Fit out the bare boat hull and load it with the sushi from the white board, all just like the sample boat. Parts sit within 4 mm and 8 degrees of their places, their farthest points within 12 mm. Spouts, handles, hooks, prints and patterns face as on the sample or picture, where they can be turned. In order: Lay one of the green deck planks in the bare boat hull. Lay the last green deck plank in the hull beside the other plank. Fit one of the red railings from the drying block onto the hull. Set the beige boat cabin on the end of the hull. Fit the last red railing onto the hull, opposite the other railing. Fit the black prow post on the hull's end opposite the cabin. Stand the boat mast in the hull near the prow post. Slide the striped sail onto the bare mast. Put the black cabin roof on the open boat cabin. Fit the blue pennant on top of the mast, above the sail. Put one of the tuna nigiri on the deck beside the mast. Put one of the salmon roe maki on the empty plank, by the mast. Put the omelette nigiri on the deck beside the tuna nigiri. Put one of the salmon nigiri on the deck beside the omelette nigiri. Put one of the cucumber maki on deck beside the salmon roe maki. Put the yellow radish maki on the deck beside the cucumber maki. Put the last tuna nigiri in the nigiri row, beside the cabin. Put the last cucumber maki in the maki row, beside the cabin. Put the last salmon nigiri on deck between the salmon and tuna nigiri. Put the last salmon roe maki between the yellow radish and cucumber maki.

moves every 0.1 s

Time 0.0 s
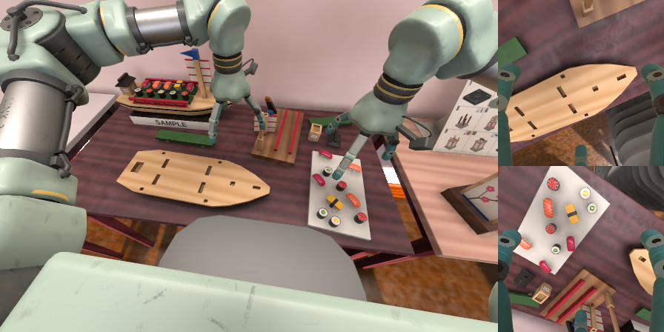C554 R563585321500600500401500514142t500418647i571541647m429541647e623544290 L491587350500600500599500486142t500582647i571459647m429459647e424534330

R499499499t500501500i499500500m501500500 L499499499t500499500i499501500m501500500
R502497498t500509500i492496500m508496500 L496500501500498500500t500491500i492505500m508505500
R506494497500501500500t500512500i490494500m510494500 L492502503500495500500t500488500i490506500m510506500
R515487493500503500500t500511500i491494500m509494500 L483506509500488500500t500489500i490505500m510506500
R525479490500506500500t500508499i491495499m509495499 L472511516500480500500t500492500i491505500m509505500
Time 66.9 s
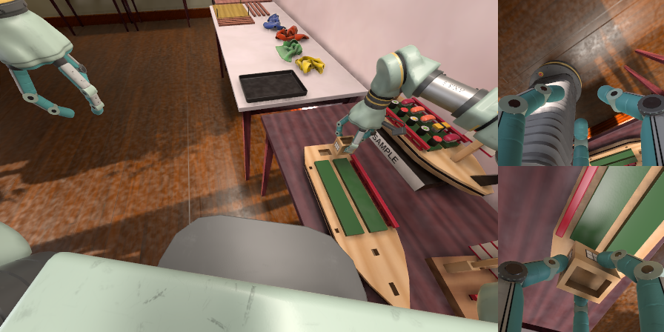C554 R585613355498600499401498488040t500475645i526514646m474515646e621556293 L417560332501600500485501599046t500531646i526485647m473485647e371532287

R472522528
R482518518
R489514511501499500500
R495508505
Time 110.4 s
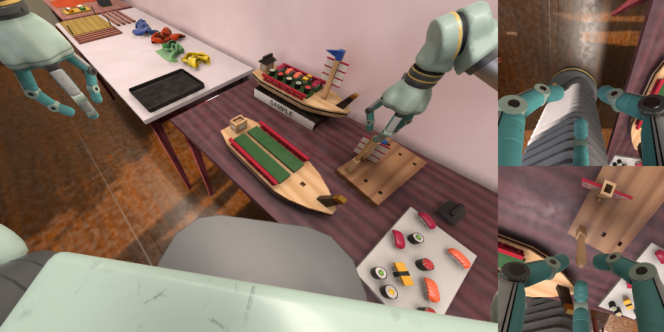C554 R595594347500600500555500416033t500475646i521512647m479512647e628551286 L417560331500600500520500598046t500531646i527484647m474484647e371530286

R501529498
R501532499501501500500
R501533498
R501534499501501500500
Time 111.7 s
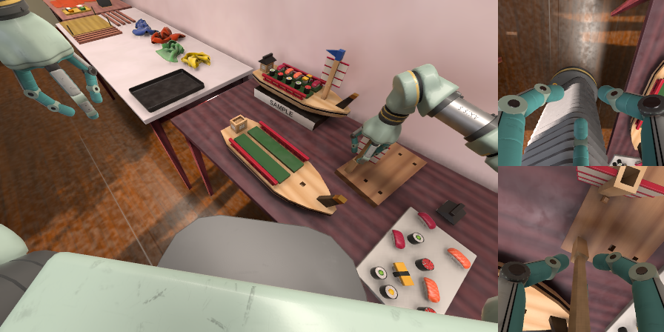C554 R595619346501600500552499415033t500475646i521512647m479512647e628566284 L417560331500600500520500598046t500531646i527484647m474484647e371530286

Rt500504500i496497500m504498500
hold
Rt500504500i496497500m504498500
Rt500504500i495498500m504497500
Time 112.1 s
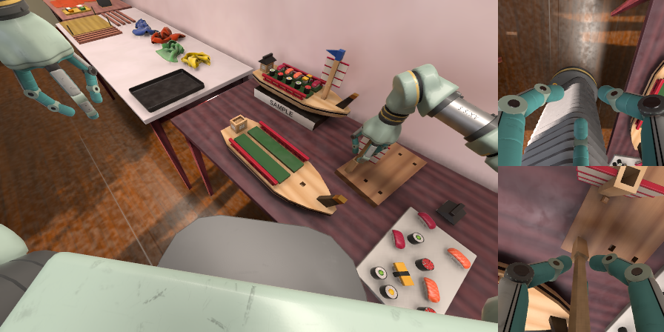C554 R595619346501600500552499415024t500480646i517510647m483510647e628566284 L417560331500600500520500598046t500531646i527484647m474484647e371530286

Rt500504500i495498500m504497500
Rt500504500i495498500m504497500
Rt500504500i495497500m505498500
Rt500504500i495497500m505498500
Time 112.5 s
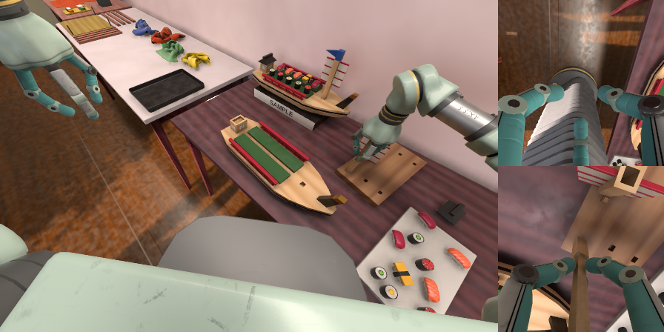C554 R595619346501600500552499415013t500485646i512507647m487507647e628566284 L417560331500600500520500598046t500531646i527484647m474484647e371530286

Rt500504500i495497500m505498500
Rt500504500i499499499m501499499
Rt500502499i495497497m504497497
Rt500505497i491495495m509495495
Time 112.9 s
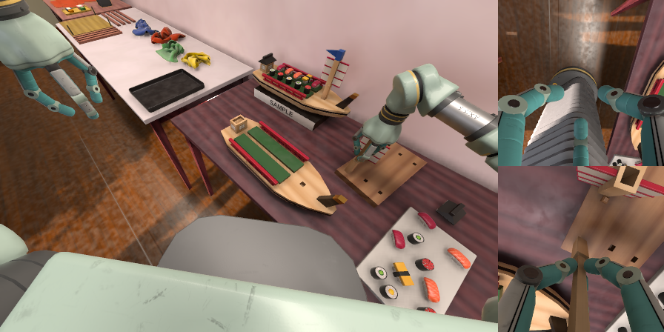C554 R595618346501600500552499415010t500486647i511506647m489506647e628565284 L417560331500600500520500598046t500531646i527484647m474484647e371530286

R501496499t500505497i490494495m510495495
R500491499i492495495m509495495
R500485499
R499481499t500506497
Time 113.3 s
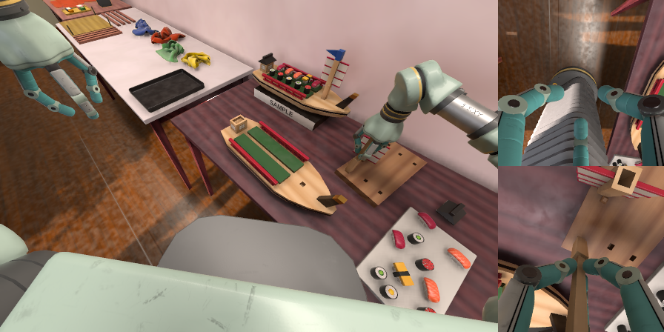C554 R595616346501600500552499415009t500486646i510505646m489506646e628564284 L417560331500600500520500598046t500531646i527484647m474484647e371530286

R495475497m508496496e498491504
R488467494500499500500
R472464488500498500500
R454465482500496500500
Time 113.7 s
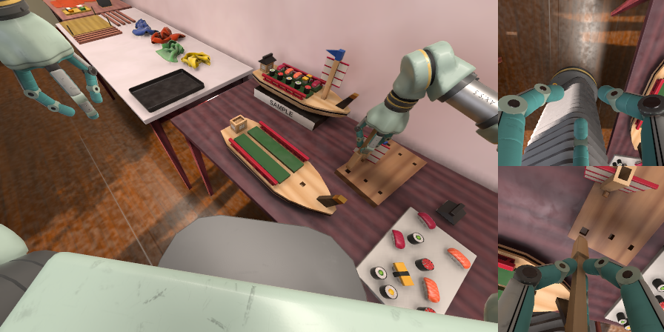C554 R592608345500600500553500415009t500486646i510506646m489506646e628560285 L417560331500600500520500598046t500531646i527484647m474484647e371530286

R438471475500495500500
R428478471500494500500
R425485469500494500500
R426492470499494500500
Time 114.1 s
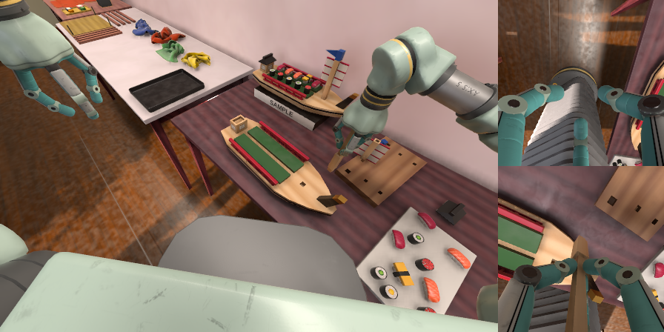C554 R567599336501600500559500419009t500486646i510506646m489506646e622557292 L417560331500600500520500598046t500531646i527484647m474484647e371530287

R434500473499495500500
R446508477499496500500
R462513483500497501500
R476515488500498501500
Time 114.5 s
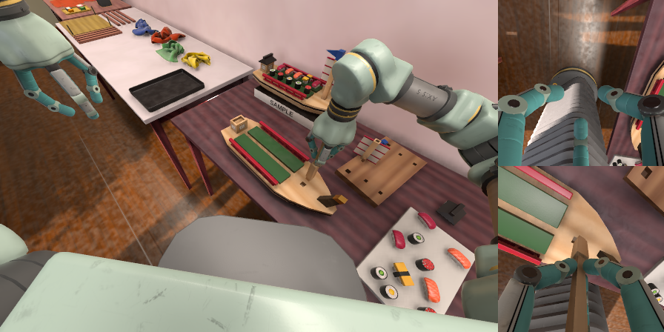C554 R550602329501600500562499422009t500486646i510506646m489506646e612560301 L417560331500600500520500598046t500531646i527484647m474484647e371530286

R488511493
hold
R499502499
hold
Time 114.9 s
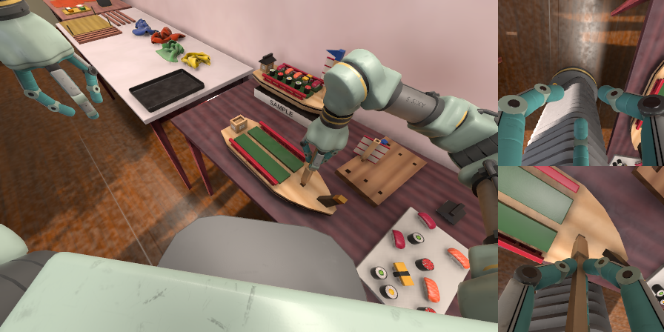C554 R548604328501600500563499422009t500486646i510506646m489506646e610562302 L417560331500600500520500598046t500531646i527484647m474484647e371530286

hold
hold
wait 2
R502499498
hold
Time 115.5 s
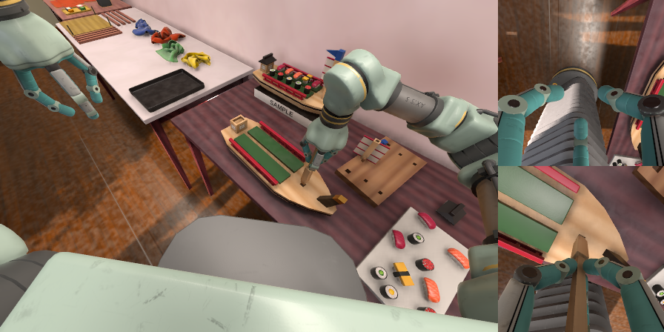C554 R548605328501600500563499422009t500486646i510506646m489506646e610562302 L417560331500600500520500598046t500531646i527484647m474484647e371530286

R502499499
hold
hold
Ri492497496
hold
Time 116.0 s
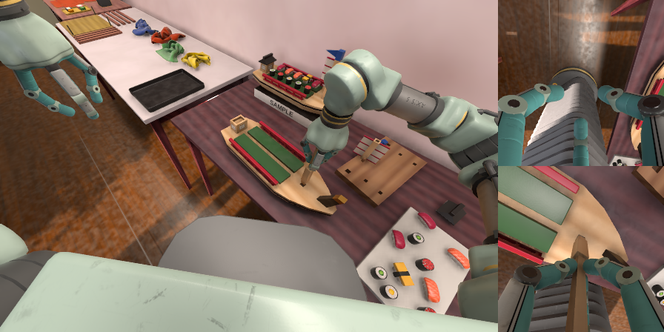C554 R548605328501600500563499422009t500486646i510506646m489506646e610563302 L417560331500600500520500598046t500531646i527484647m474484647e371530286

hold
R501500498500498500500
R501501497500496501500
R501502497500495501500
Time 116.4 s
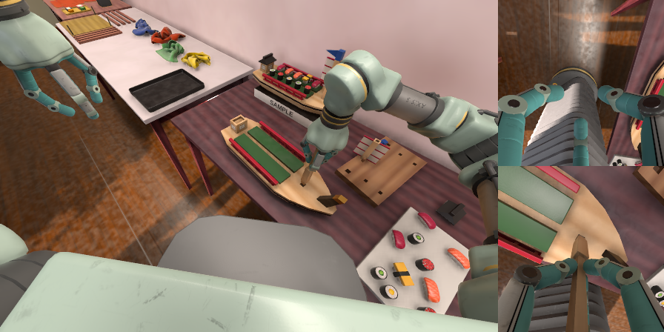C554 R548605328500600500565499424009t500487646i510506646m489506646e611563302 L417560331500600500520500598046t500531646i527484647m474484647e371530286

R502503497500495502500
R502504498
R501505498
R501506498i493496497
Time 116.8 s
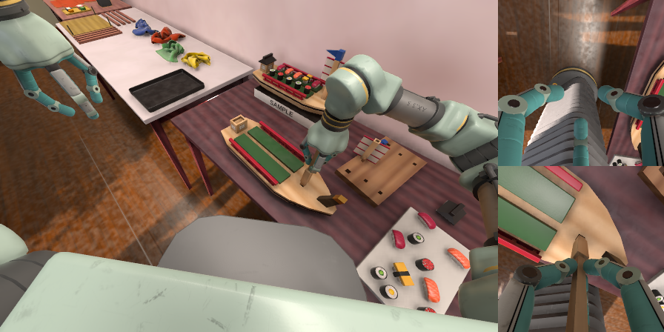C554 R548607328499600499567500426009t500487646i510506646m489506646e612564301 L417560331500600500520500598046t500531646i527484647m474484647e371530286

R500506498
R501506499
R501506499
R501507499
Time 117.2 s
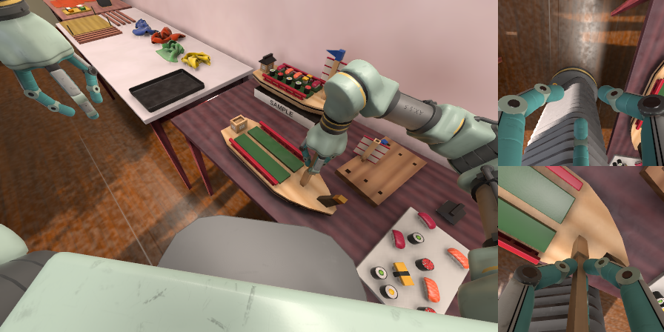C554 R548609328499600500568500426009t500487646i510506647m489506646e612565301 L417560332500600500520500598046t500531646i527484647m474484647e371530287

R501508499
R501509499
R501509499
R501509499
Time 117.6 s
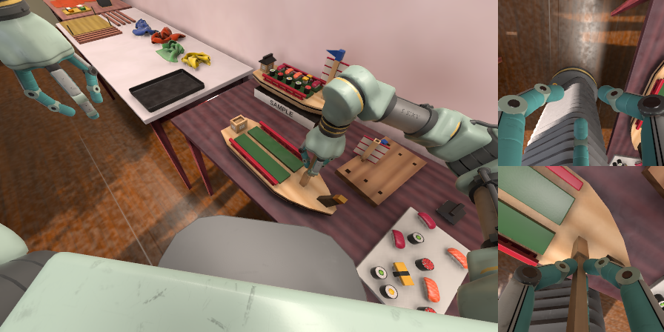C554 R548611328499600500568500426009t500487646i510506647m489506646e612567300 L417560332500600500520500598046t500531646i527484647m474484647e371530287

R501509499
R501509498
R501510498
R501510498
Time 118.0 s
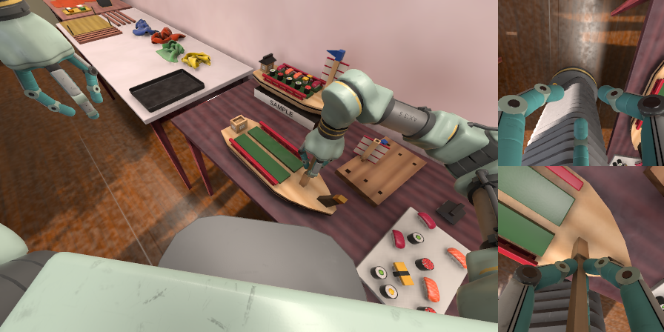C554 R548612328499600500568501426009t500487646i510506647m490507646e612568300 L417560332500600500520500598046t500531646i527484647m474484647e371530287

R501512498
Rt500505498i492495495
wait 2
R501504498t500502499i496498498m504497498
R501498498t500501500i500500501m501500500
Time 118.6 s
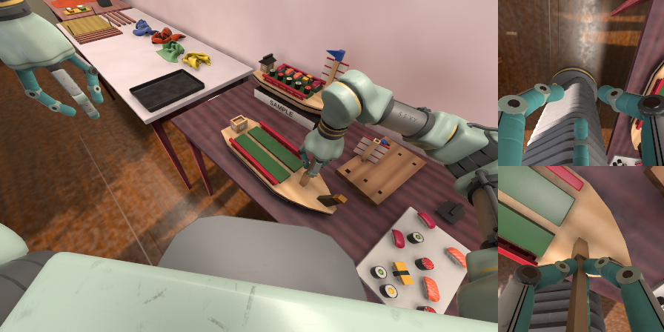C554 R548612328499600500568501426009t500487646i510505646m490507646e612568301 L417560332500600500520500598046t500531646i527484647m474484647e372530287

R501496499t500499500i501501500m499501500
R501495499t500497500i502502500m498501500
R500491498t500496499i503502499m497502499
R500483498t500493500i507504500m493503500
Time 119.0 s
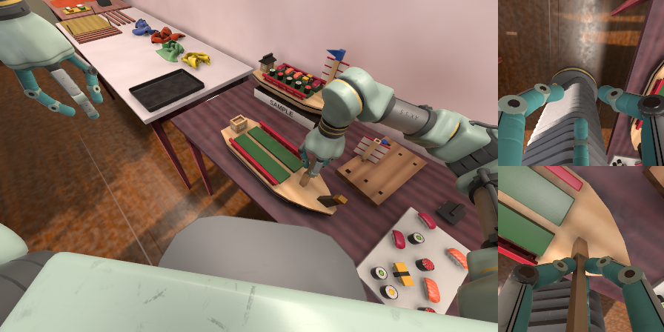C554 R548611328499600499567500426014t500484646i512507646m488509646e612567300 L417560332500600500520500598046t500531646i527484647m474484647e371530286

R500469498t500495500
R501455499t500497501
R501440499
R501431499i501501500m499500500
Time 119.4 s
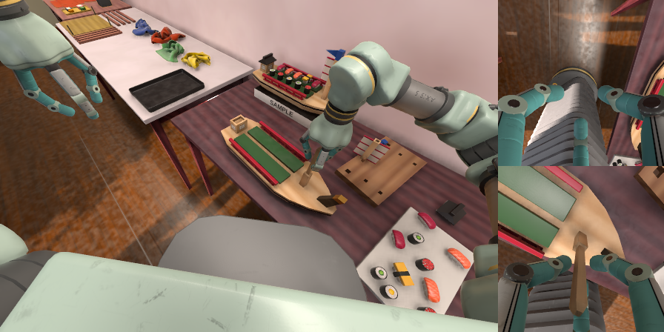C554 R548599328499600500567500426026t500479646i518510647m482511647e611558302 L417560331500600500520500598046t500531646i527484647m474484647e371530286

R503431500500502500500
R508439502500505500500
R519457507500512500500
R531476514500519500500
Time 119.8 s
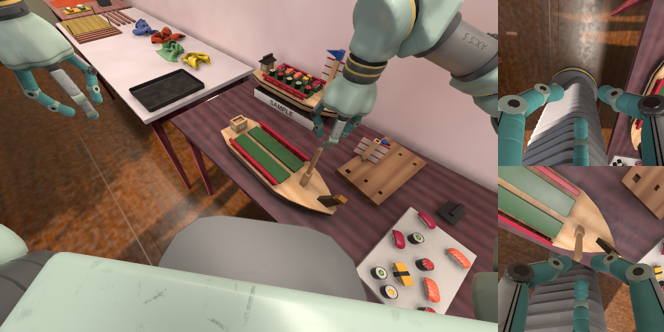C554 R550579329499600500564500423027t500479647i518511647m482511647e611543301 L417560331500600500520500598046t500531646i527484647m474484647e371530286

R546498522500529500500e520502484
R558513528500536500500e524511481
R566524531500541500500e525514479
R569528533500543499500e522516481
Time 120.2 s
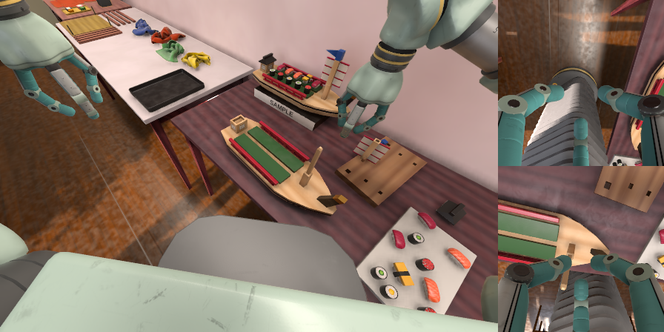C554 R566580337499600500532500405027t500479647i518511647m482511647e619544295 L417560332500600500520500598046t500531646i527484647m474484647e371529287

R569530533500544499500
R568531533500544499500
R568532533501544499500
R567533533501544499500
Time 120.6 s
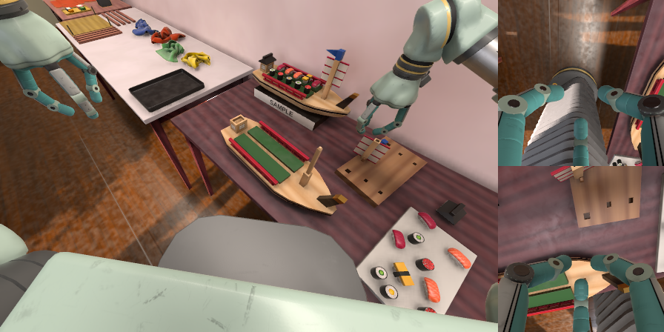C554 R589591349499600499483499402027t500479647i519511647m482511647e624550290 L417560331500600500520500598046t500531646i527484647m474484647e371529286

R566534532501542499500
R561535529500539499500
R550534524500532499500e492514507
R538532518500525499500
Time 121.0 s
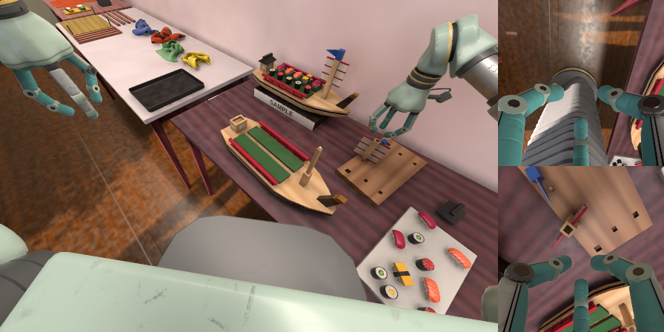C554 R609602359499600499441499419027t500479647i519511647m482511647e623556291 L417560331500600500520500598046t500531646i527484647m474484647e371529286

R524526511501516499500
R513519506501509499500
R505510502
R502505500
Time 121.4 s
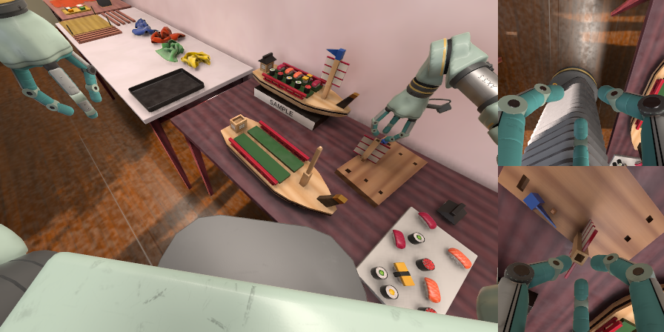C554 R616610362500600499430500429027t500479647i519511647m482511647e622559292 L417559331500600500520500598046t500531646i527484647m474484647e371529286

hold
hold
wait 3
R499498499
hold
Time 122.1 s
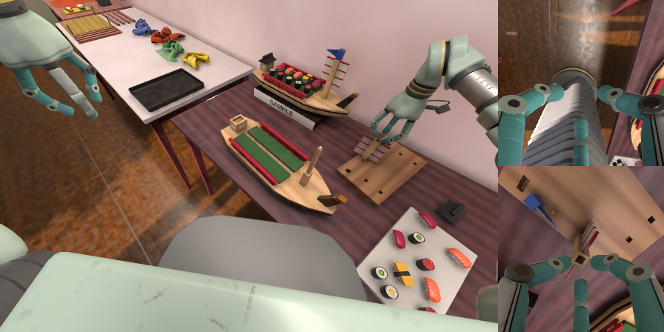C554 R616610362500600500430500429027t500479647i519511647m482511647e622559292 L417559331500600500520500598046t500531646i527484647m474484647e371529286

R498498499
hold
hold
hold
R500503498t500496500i503502500m496502500
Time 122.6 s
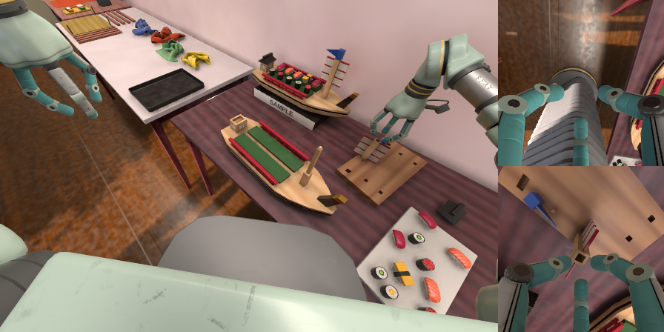C554 R615610362500600500430500429027t500479647i519511647m482511647e622559292 L417559331500600500520500598046t500531646i527484647m474484647e371529286

R501508498t500493500i506503500m494503500
R501514498500501500500
R501517498i504502500
R500520498500501501500
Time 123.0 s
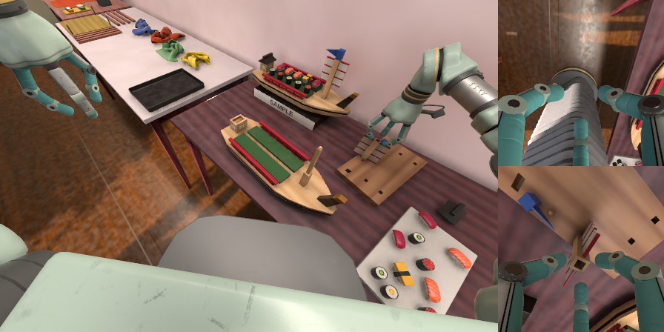C554 R615615362500600500429500429040t500472647i524514647m476514647e622561292 L417559331500600500520500598046t500531646i527484647m474484647e371529286

R500520498
R500518498
R500514498
R500509498
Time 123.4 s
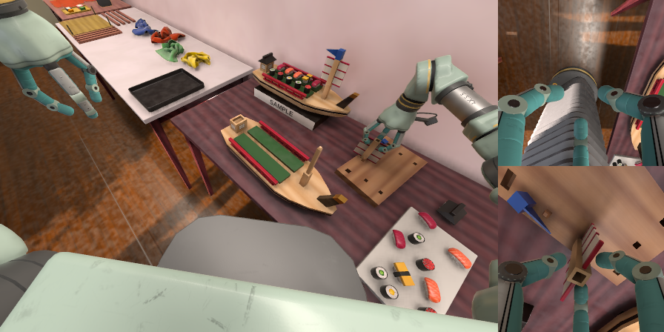C554 R615620362500600500429500429040t500472647i525514647m476514647e622565291 L417559331500600500520500598046t500531646i527484647m474484647e371529286

hold
hold
hold
Rt500504500i496498500m504498500
Rt500505500i495497500m505497500
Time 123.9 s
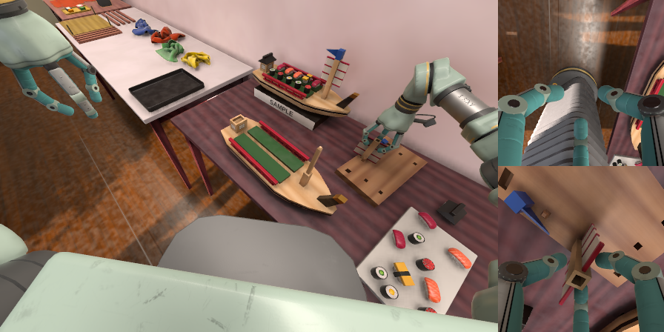C554 R615622362500600500429500429037t500474647i523513647m477513647e622566291 L417559331500600500520500598046t500531646i527484647m474484647e371529286

Rt500505500
Rt500505500i495497500m505497500
Rt500505500i495497500m505497500
Rt500505500i495497500m505497500
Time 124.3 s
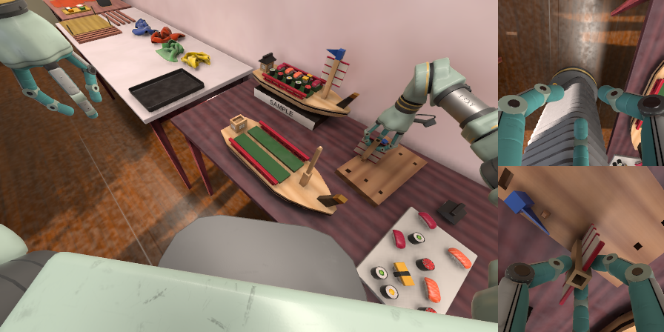C554 R615622362500600500429500429024t500480647i517510647m483510647e622566291 L417559331500600500520500598046t500531646i527484647m474484647e371529286

Rt500505500i495497500m505497500
Rt500502499i497498498m503498498
Rt500507497i491495495m509495495
Rt500511494i485491491m515491491
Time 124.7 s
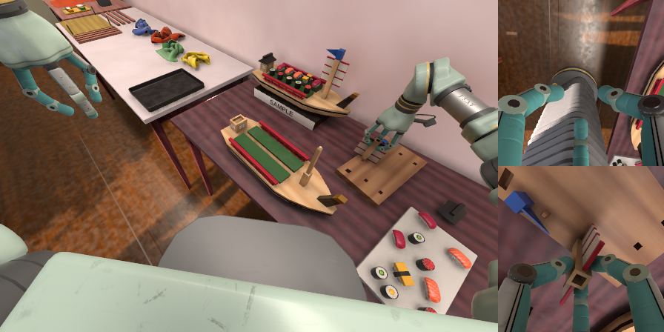C554 R615622362500600500429500429021t500481647i516509647m484509647e622566291 L417559331500600500520500598046t500531646i527484647m474484647e371529286

R500498499t500513493i483491490m517491490
R500494499t500512494i484491491m516491491
R499489498
R499483498m516492491
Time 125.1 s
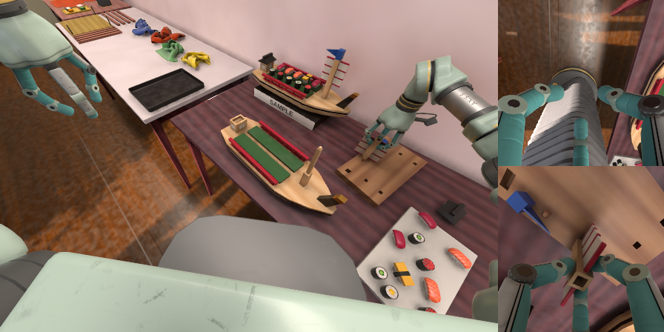C554 R615620362500600500429500429019t500483645i516508646m485508646e622565291 L417559331500600500520500598046t500531646i527484647m474484647e371529286

R498479497500498500500i484493491
R494471496500492500500
R488465493500484500500
R477458488500471500500
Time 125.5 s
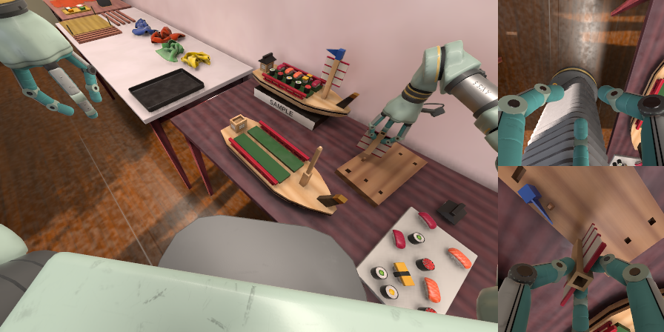C554 R613611361500600500437500422018t500483645i516508646m485508646e623560291 L417559331500600500520500598046t500531646i527484647m474484647e371529286

R468457483500459500500
R461457479500450500500
R458458477500446500500
R457460477500445500500i483494492m517493491e499474500
